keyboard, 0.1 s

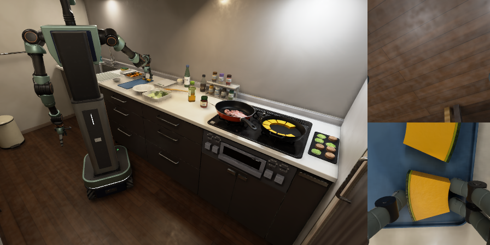R -392 616 1986, 0 100 0, 62 0 79, 42, tips 0 -31 145, 12 29 147, -12 29 146. L -1082 983 1320, -12 99 5, 35 9 -93, 126, tips 0 75 145, 12 -74 147, -12 -74 147. Base. Camera 1487, 1 51 86, 100 -2 0

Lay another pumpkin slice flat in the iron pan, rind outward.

R> x15
